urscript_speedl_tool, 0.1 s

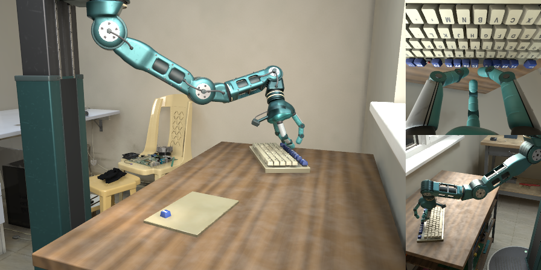R 314 256 1189, 42 91 0, 43 -20 88, 21, tips 0 -19 153, 16 9 153, -16 9 152. Base. Camera 319, 0 19 98, 100 0 0

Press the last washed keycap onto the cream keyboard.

speedl(in_tool([-0.014, -0.139, -0.070, -0.14, -0.44, 0.18]), a=5)
rq_move(219)
set_thumb([0.000, 0.000, 0.000])
set_index([0.000, 0.000, 0.000])
set_middle([0.000, 0.000, 0.000])
set_base([0.000, 0.000, 0.00])
